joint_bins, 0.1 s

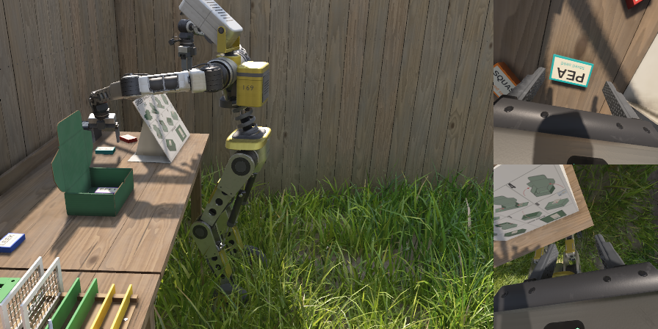R joints 125 61 -95 126 -61 101 -114, 310 -221 1111, 0 0 -100, 1 -100 0, 63. L joints 85 23 -105 59 104 -62 -41, 577 127 844, 6 -22 -97, -96 -29 1, 98. Torso joints 410. Base. Camera -494 1942 1483, 21 -91 -35, -97 -23 2

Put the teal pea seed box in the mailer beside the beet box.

128 128 128 128 128 128 128 147 127 128 128 127 128 128 128 227 128 128 128 128
